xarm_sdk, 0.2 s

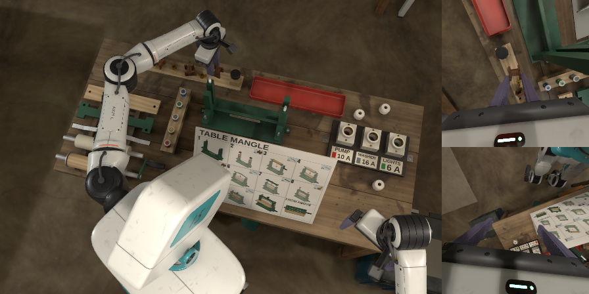R 393 -310 1150, 0 0 -100, 0 100 0, 128. L 575 413 887, 1 -1 -100, -95 -31 0, 33. Base. Camera 94 -146 2214, 21 24 -95, 70 -71 -3
right.set_servo_cartesian([393.1, -309.6, 1150.1, -180.0, 0.0, 180.0])
right.set_gripper_position(850)
left.set_servo_cartesian([574.6, 412.6, 887.2, -179.9, -0.9, -72.0])
left.set_gripper_position(216)
base.move(0.0, 0.0, 0.0)

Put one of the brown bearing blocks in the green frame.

left.set_servo_cartesian([577.9, 389.4, 917.2, -179.9, -0.9, -81.0])
left.set_gripper_position(0)
base.move(0.1, -0.1, 0.0)
